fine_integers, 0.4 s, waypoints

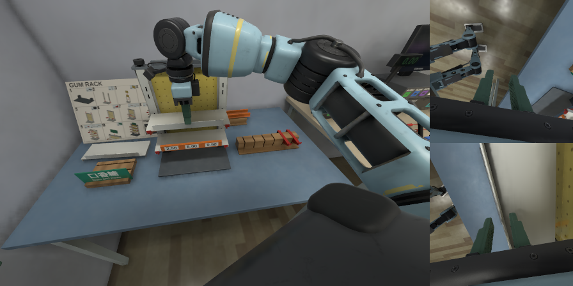R 597 -150 262, 0 -1 -100, 93 -37 1, 28. L 378 251 242, -8 -21 -97, 97 -22 -3, 28. Base. Head -29 43. Camera 210 -39 521, 64 -35 -69, -48 -88 0
59709,-15038,26249,25880,17642,-42,2757,37767,25141,24176,23476,18837,-3035,2757,0,0,0,-4981,7586

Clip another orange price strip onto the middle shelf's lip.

57040,-17917,28400,27988,14198,-110,2757,37747,25106,24208,23474,18834,-3029,2757,-1,4,1,-4966,7585
